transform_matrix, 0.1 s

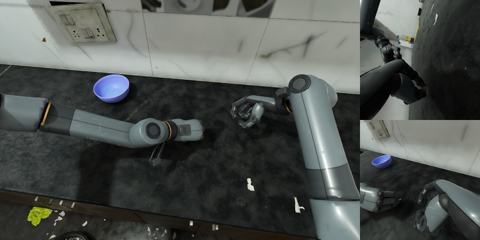R 589 -270 104, -39 55 -74, 91 33 -23, 6, tips 17 31 108, 25 62 109, 6 44 74, -13 40 67. L 576 -138 33, 61 -13 -78, -6 98 -21, 0, tips 16 -37 124, 24 -54 125, 6 -44 69, -13 -40 62. Camera 211 -139 584, 60 9 -80, 14 -99 -1
right matrix: -0.115 0.914 -0.390 0.589 0.763 0.332 0.555 -0.270 0.636 -0.234 -0.735 0.104; gripper: 0.006; thumb: 0.017 0.031 0.108; index: 0.025 0.062 0.109; middle: 0.006 0.044 0.074; ring: -0.013 0.040 0.067
left matrix: -0.788 -0.064 0.612 0.576 -0.179 0.975 -0.129 -0.138 -0.589 -0.211 -0.780 0.033; gripper: 0.000; thumb: 0.016 -0.037 0.124; index: 0.024 -0.054 0.125; middle: 0.006 -0.044 0.069; ring: -0.013 -0.040 0.062

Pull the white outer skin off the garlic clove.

right matrix: -0.115 0.914 -0.390 0.589 0.763 0.332 0.554 -0.270 0.636 -0.234 -0.735 0.103; thumb: 0.017 0.031 0.107; index: 0.025 0.063 0.110
left matrix: -0.811 0.080 0.580 0.573 -0.063 0.973 -0.222 -0.132 -0.582 -0.216 -0.784 0.033; thumb: 0.018 -0.041 0.123; index: 0.024 -0.049 0.124; ring: -0.013 -0.041 0.062
